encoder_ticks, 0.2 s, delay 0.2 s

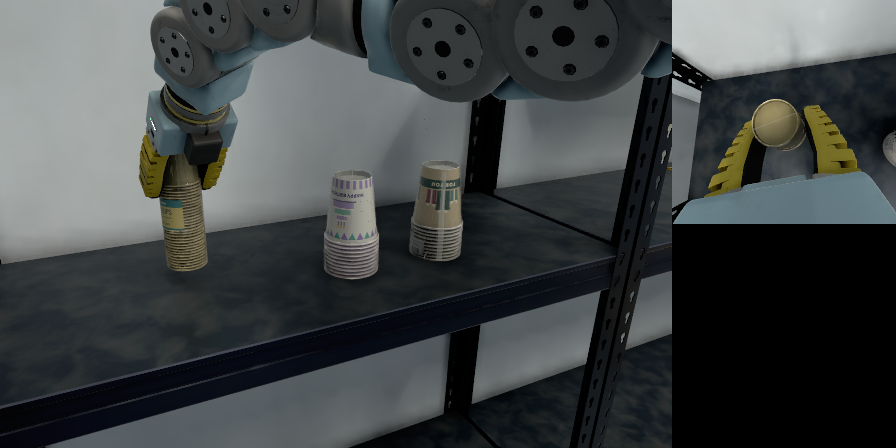R joints -35 5 13 21 9 -22 26, 728 190 136, 64 10 -77, 16 -99 0, 47. Torso joints 325. Camera 80 273 316, 85 -39 -35, -41 -91 0
1645,2109,2199,2291,2152,1800,2341,47,325

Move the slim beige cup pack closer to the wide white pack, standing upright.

1712,2077,2213,2322,2200,1796,2329,37,325
